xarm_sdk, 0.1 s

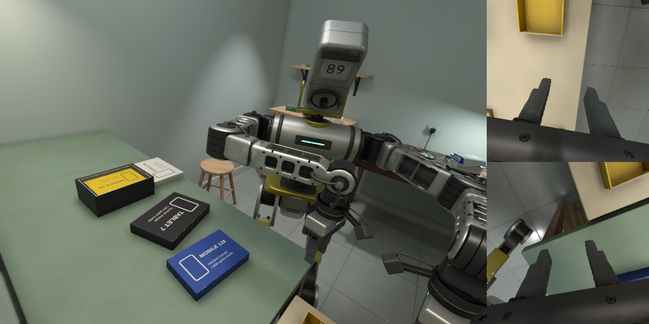R 425 39 115, 0 0 -100, 83 -56 0, 44. L 583 203 115, 0 0 -100, -83 56 0, 44. Base. Camera 888 -76 526, -89 -17 -41, -24 96 11
right.set_servo_cartesian([425.0, 39.3, 114.7, 180.0, 0.3, 55.8])
right.set_gripper_position(342)
left.set_servo_cartesian([582.5, 203.1, 115.2, -179.9, 0.2, -124.0])
left.set_gripper_position(337)
base.move(0.0, 0.0, 0.0)

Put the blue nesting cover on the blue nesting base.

right.set_servo_cartesian([425.1, 39.5, 114.6, 179.9, 0.3, 55.8])
left.set_servo_cartesian([582.4, 203.2, 115.4, -179.8, 0.2, -124.0])
base.move(0.0, 0.0, -7.1)
